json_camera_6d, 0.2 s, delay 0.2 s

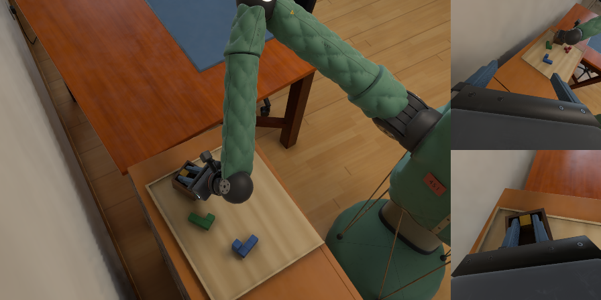R -113 71 1301, -68 -11 73, 56 -71 41, 28. L 207 356 841, -72 -4 69, 48 -74 46, 110. Camera 1216, 0 -51 -86
{"right": {"position": [-0.113, 0.071, 1.301], "rotation": [-0.472, -0.690, -0.548, 0.564, -0.715, 0.414], "gripper": 0.028}, "left": {"position": [0.207, 0.356, 0.841], "rotation": [-0.493, -0.667, -0.559, 0.484, -0.744, 0.461], "gripper": 0.110}}

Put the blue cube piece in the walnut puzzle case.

{"right": {"position": [-0.113, 0.066, 1.293], "rotation": [-0.472, -0.691, -0.548, 0.564, -0.714, 0.415], "gripper": 0.035}, "left": {"position": [0.207, 0.356, 0.841], "rotation": [-0.492, -0.667, -0.560, 0.484, -0.744, 0.461], "gripper": 0.110}}
